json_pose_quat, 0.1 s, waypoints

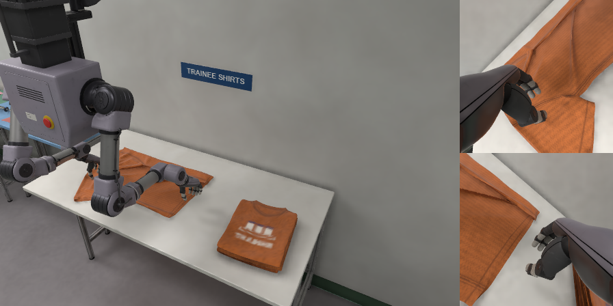R 330 -287 890, 0 0 -100, 100 0 0, 38, tips 15 20 124, 23 73 125, 5 73 126, -13 73 122, -34 74 109. L 245 220 883, -11 1 -99, -99 12 11, 37, tips 15 -21 124, 23 -73 126, 5 -73 125, -13 -73 122, -34 -74 109. Base. Camera -672 -1008 1900, 76 38 -53, 46 -89 2
{"right": {"position": [0.330, -0.287, 0.890], "rotation": [0.001, 0.707, 0.707, -0.001], "gripper": 0.038, "thumb": [0.015, 0.020, 0.124], "index": [0.023, 0.073, 0.125], "middle": [0.005, 0.073, 0.126], "ring": [-0.013, 0.073, 0.122], "little": [-0.034, 0.074, 0.109]}, "left": {"position": [0.245, 0.220, 0.883], "rotation": [0.039, 0.664, -0.746, -0.042], "gripper": 0.037, "thumb": [0.015, -0.021, 0.124], "index": [0.023, -0.073, 0.126], "middle": [0.005, -0.073, 0.125], "ring": [-0.013, -0.073, 0.122], "little": [-0.034, -0.074, 0.109]}, "base": [0.000, 0.000, 0.000]}

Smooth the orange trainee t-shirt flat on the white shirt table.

{"right": {"position": [0.329, -0.287, 0.889], "rotation": [0.001, 0.709, 0.706, 0.000], "index": [0.023, 0.072, 0.125], "middle": [0.005, 0.072, 0.126], "little": [-0.033, 0.074, 0.109]}, "left": {"position": [0.244, 0.220, 0.882], "rotation": [0.039, 0.664, -0.746, -0.043], "gripper": 0.038, "index": [0.023, -0.072, 0.125], "middle": [0.005, -0.072, 0.125], "little": [-0.033, -0.074, 0.109]}, "base": [0.035, -0.012, 0.000]}
